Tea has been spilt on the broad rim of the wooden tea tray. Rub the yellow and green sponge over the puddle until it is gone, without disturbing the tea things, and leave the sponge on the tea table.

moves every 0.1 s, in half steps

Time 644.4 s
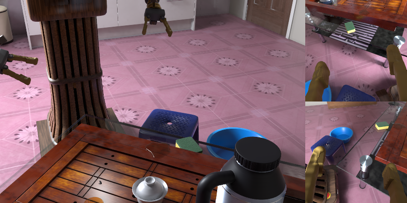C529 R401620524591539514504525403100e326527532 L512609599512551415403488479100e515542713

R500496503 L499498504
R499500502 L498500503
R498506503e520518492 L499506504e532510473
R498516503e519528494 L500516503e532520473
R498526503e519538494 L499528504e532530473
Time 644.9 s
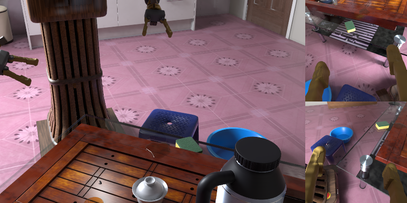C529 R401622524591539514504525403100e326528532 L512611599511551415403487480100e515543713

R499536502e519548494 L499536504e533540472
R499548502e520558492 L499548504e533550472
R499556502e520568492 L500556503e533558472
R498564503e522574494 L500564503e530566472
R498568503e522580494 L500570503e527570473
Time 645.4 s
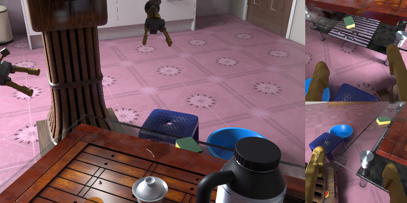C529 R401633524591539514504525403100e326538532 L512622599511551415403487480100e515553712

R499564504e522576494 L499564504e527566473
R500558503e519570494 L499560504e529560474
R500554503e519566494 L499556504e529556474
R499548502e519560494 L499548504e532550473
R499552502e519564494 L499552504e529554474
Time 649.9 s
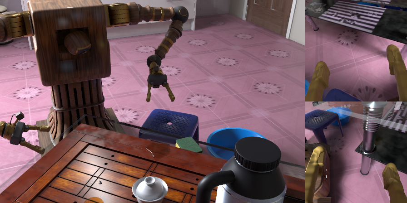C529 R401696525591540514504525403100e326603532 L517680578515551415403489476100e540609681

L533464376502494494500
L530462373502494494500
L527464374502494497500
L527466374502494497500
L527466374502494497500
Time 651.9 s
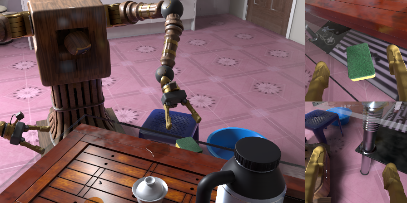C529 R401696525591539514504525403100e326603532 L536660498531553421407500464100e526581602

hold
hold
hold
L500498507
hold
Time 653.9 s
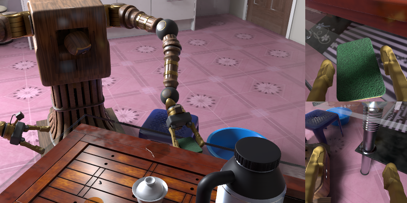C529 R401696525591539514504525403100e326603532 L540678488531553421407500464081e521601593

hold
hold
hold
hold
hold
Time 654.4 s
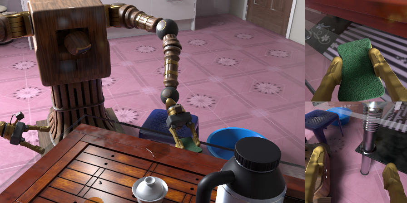C529 R401696525591539514504525403100e326603532 L540678488531553421407500464044e521600593

hold
hold
L499480504
L499458502500502500500
L497422500
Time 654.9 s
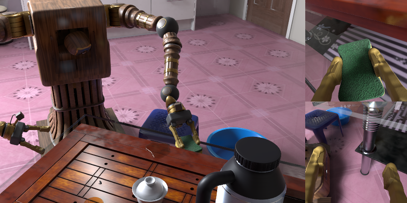C529 R401696525591539514504525403100e326603532 L540676488530553421407500464044e521598593

L497396498500504500500
L490378493500504500500e469416485
L483376483500506500500e452416475
L464400457501508498500e425444450
L448432432503510500500
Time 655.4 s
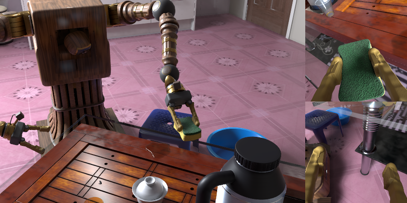C529 R401696525591539514504525403100e326603532 L538654484527553419405500468044e517580593

L435468413503512500500
L428492408500512500500
L434520425500510500500
L446542446500508500500
L461550472500506500500
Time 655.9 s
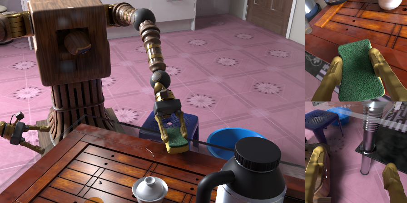C529 R401696525591540514504525403100e326603532 L525654465521554419403500475044e497586578

L476548492
L488532506
L496518512498500499500
L498510516
hold
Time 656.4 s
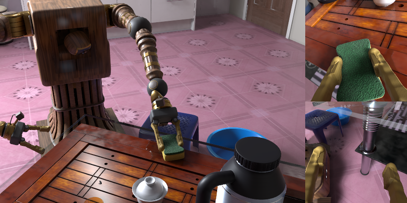C529 R401696525591539514504525403100e326603532 L522659463520553418403500477044e493594576

hold
hold
L487508525
L469508532
L444508536
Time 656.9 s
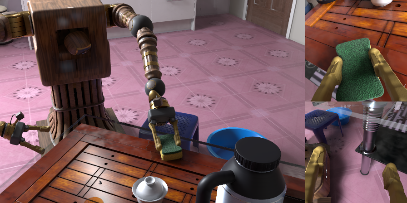C529 R401696525591539514504525403100e326603532 L519659464520553418403500477044e494592576

L424506536
L411506534500500500500
L408506532
L417506526
L433506521
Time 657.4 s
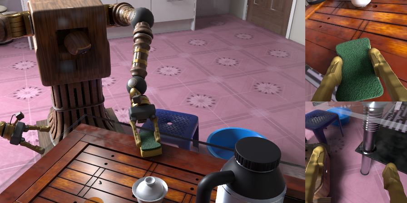C529 R401696525591539514504525403100e326603532 L503659468520552417403501476044e495585578

L468506507
L506506495
L545506488
L571506487502500501500
L590506491
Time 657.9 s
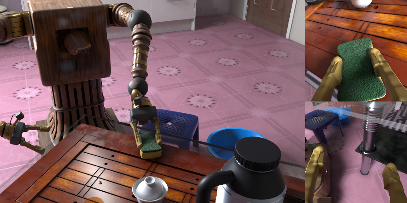C529 R401696525591539514504525403100e326603532 L507659465520553418403500477044e493587577

L594504496
L585502505
L570504516
L535506530
L493510540
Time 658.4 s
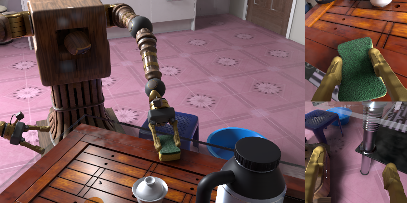C529 R401696525591539514504525403100e326603532 L520659463519553418403500477044e494593576

L447508546
L408506545
L382504543
L376502538500502500500
L391504532
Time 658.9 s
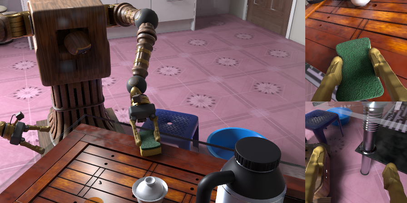C529 R401696525591539514504525403100e326603532 L502659470520553417403500477044e500587580

L412504523
L442504515
hold
hold
hold
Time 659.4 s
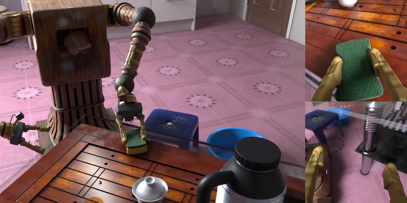C529 R401696525591539514504525403100e326603532 L493659471520552417403500477044e497585579

hold
hold
L507486510
L519466514500498500500
L550448524500496500500
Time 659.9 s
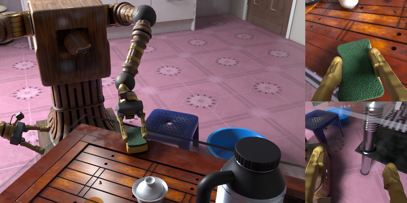C529 R401696525591539514504525403100e326603532 L494656472520553417403500477044e498583580

L580442533500492500500e526468522
L608456541500492500500e539476528
L624474548500492500500e551494532
L633490552500490500500e559510535
L636498554502490501500
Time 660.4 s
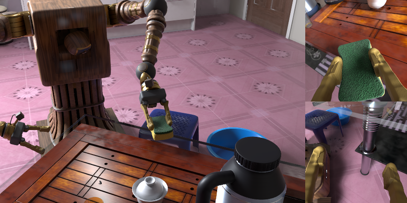C529 R401696525591539514504525403100e326603532 L514649478524552418404500472044e508576588

L634508553500490500500
L627526550500490500500
L601564541500492500500
L569598530501492498500
L541622522
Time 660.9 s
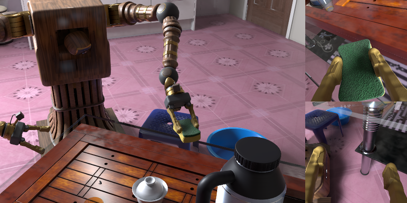C529 R401696525591540514504525403100e326603532 L538660487529553420406500466044e521584596

L521622515500494500500
L510604510500496500500
L504578508
L503544507
L500520507
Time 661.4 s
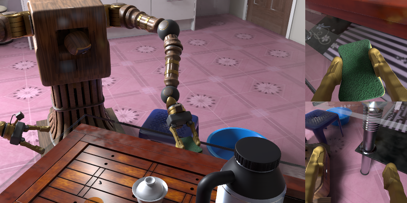C529 R401696525591540514504525403100e326603532 L541677488531553421407500464044e522601594

hold
hold
hold
hold
hold
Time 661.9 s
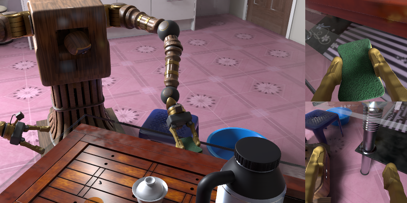C529 R401696525591539514504525403100e326603532 L541678488531553421407500464044e522602594

L499500504
L498500503
hold
hold
hold
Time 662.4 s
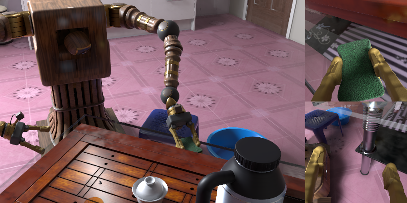C529 R401696525591539514504525403100e326603532 L540678488531553421407500464044e522602594

L499498504500500500540
hold
hold
L499498504
hold
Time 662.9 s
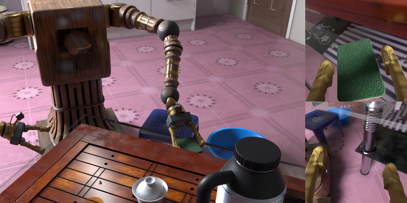C529 R401696525591539514504525403100e326603532 L540678488530553421407500464084e522602594

hold
L498496506500500500508
L497484510
L495464516500500500512
L492440529
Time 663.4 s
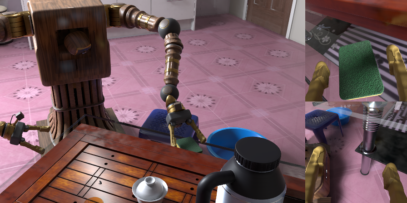C529 R401696525591539514504525403100e326603532 L540676488530553421407500464099e523600595

L485420541e510434517
L479406556e514420528
L475402568e515414538
L474406570
L473414567
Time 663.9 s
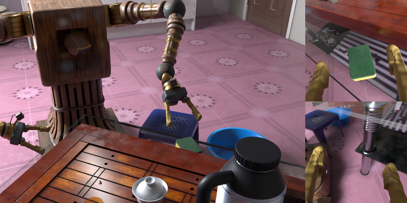C529 R401696525591539514504525403100e326603532 L535656500530552420407500464099e528582605

L480430555
L485448541
L491470526
hold
hold
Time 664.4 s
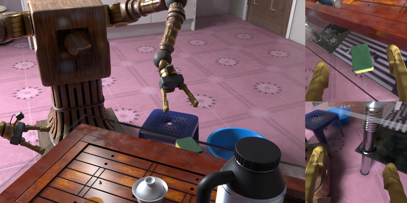C529 R401696525591539514504525403100e326603532 L533648506530553421407500464099e530574612

hold
hold
hold
hold
hold
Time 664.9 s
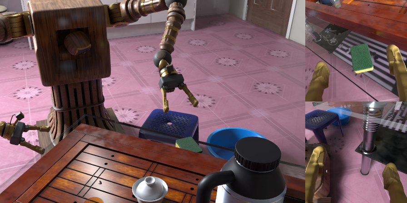C529 R401696525591539514504525403100e326603532 L533648506530553421407500464099e530573612

hold
hold
hold
hold
hold
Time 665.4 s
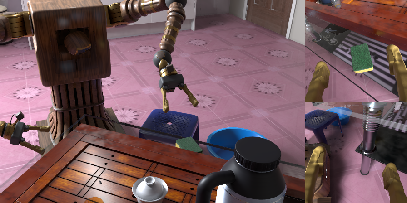C529 R401696525591539514504525403100e326603532 L533648506530553421407500464099e530573612

hold
hold
hold
hold
hold
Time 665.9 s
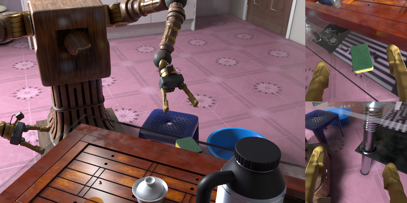C529 R401696525591539514504525403100e326603532 L533648506530553421407500464099e530573612

done
